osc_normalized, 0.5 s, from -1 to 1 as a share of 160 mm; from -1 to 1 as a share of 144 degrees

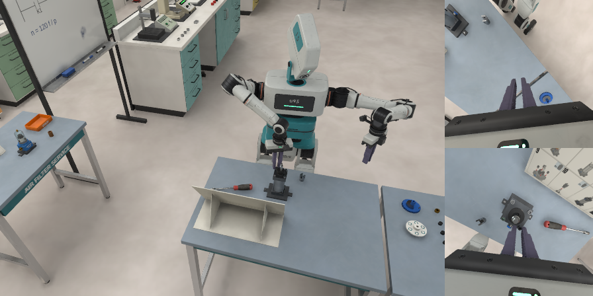R 394 -54 163, 0 0 -100, 30 -95 0, 14. L 374 370 257, 1 0 -100, -78 63 -1, 14. Base. Camera 1636 -54 1348, -74 -17 -65, -20 98 -3

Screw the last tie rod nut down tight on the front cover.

[0.044, -0.035, 0.002, 0.000, 0.000, 0.438, 0.78, 0.000, 0.000, 0.000, 0.000, 0.000, 0.000, 0.78, 0.000, 0.000, 0.000]
